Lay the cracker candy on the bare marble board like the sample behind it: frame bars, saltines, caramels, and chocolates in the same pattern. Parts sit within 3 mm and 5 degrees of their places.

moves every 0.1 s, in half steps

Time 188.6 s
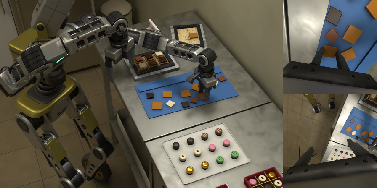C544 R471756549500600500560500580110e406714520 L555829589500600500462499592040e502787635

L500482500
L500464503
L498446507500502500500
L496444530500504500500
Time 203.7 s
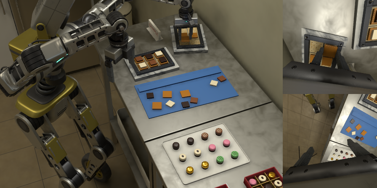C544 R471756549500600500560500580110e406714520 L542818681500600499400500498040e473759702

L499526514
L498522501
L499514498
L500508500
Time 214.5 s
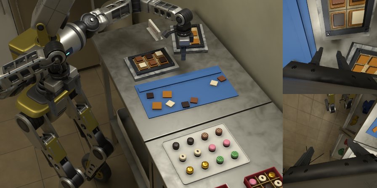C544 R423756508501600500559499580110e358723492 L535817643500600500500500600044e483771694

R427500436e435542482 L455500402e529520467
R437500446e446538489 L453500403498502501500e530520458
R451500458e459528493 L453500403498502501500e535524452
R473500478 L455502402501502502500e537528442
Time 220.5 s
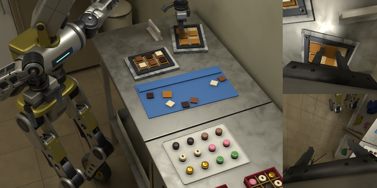C544 R410756497500600500560500580110e345732489 L537816696500600499498501600040e466760707

L521520564
L513526539503498500500
L505524515
L500520503500500500500
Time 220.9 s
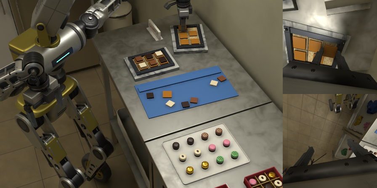C544 R410756497500600500560500580110e345732489 L540821709500600500497500600040e469762705

L500514500
L502510499
L500506497
hold
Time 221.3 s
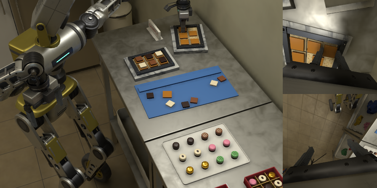C544 R410756497500600500560500580110e345732489 L541824709500600500497500600040e469762705

L500500500
hold
hold
L500500500
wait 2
L500500500500500500510
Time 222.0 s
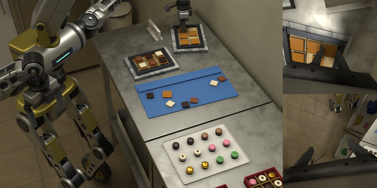C544 R410756497500600500560500580110e345732489 L541824709500600500497500600041e469762705

L500500500500500500504
L500500500500500500496
hold
L500494500
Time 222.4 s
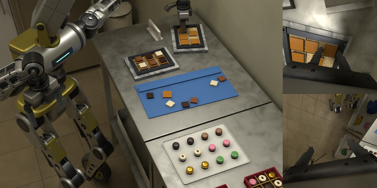C544 R410756497500600500560500580110e345732489 L541824709500600500497500600046e469762705

L500482500
L495474485
L490472458
L484478429500502500497
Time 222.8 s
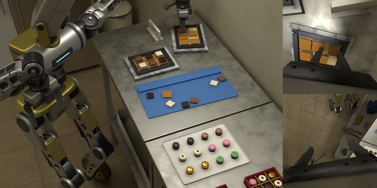C544 R410756497500600500560500580110e345732489 L540819704500600500497500600046e468761706

L480490406500502500497
L478498398500502500500
L478500395
L477500393498502501500
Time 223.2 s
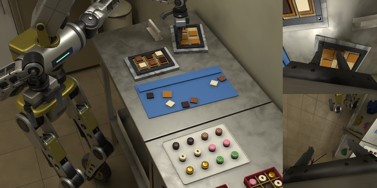C544 R410756497500600500560500580110e345732489 L534817680501600500499500600043e467760706

L477500393
L478502395498502501500
L478502395
L477500393500502500500
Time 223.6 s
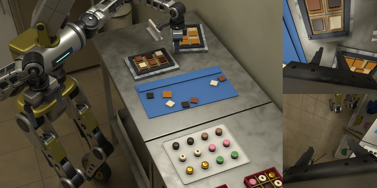C544 R410756497500600500560500580110e345732489 L530817659500600500500500600043e472763703

L477500393500504500500
L478500395
L478500395
L478500395498502501500e554526446
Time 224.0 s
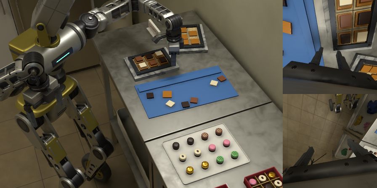C544 R410756497500600500560500580110e345732489 L524817633500600500502500600043e483769694

L478500395e553522439
L478498395500502500500
L477500393
L478502395500502500500
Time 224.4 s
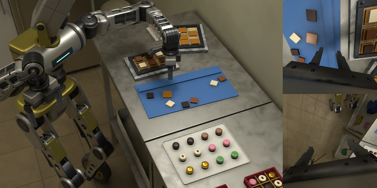C544 R410756497500600500560500580110e345732489 L519817609500600500503500600043e494774679

L479504399500504500500
L482516418
L487534448
R498500501 L495534476
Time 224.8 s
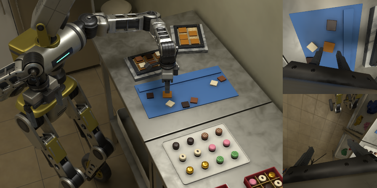C544 R410756497500600500560500580110e345732489 L515821594500600501505499600043e500779663

L499518490
L500506497
hold
hold
hold
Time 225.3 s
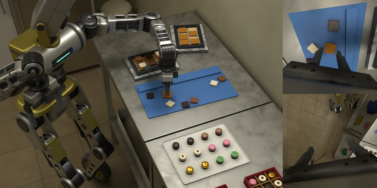C544 R410756497500600500560500580110e345732489 L515824593500600500505500600043e500780663

L500510500500500500505
L498520501500502500500
L498522501
L500520500
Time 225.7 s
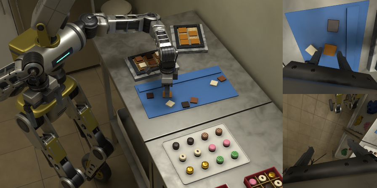C544 R410756497500600500560500580110e345732489 L515827593500600500506500600048e500781663

L500514500
L500508500
hold
hold
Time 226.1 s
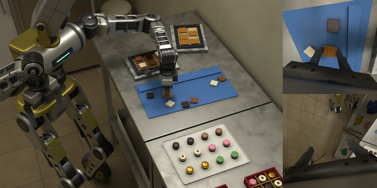C544 R410756497500600500560500580110e345732489 L515829593500600500506500600048e500782663

hold
L502500499500500500496
hold
L500500500500500500496
hold
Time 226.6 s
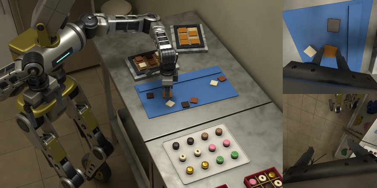C544 R410756497500600500560500580110e345732489 L515829593500600500506500600041e500782663

L500500500500500500496
hold
L500494500
L500482500
L500464503
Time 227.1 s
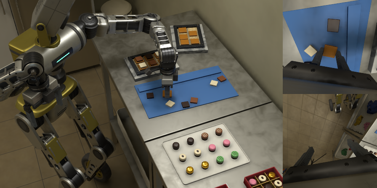C544 R410756497500600500560500580110e345732489 L515827593500600500506500600040e500781663

L502446509e504472505
L509446529e497470527
L519462562500498500500
L529480586
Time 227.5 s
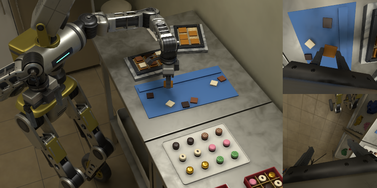C544 R410756497500600500560500580110e345732489 L518817600500600500505500600040e499776669

L531492597500498500500
L532500599500498500500
L532502599500498500500
L534500600
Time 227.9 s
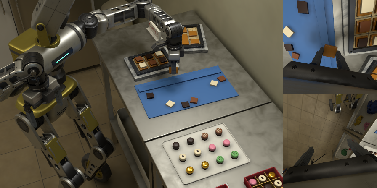C544 R410756497500600500560500580110e345732489 L525816622500600500504500600040e490772685

L532500602500498500500
L531500600500496500500
L532500599
L534500600
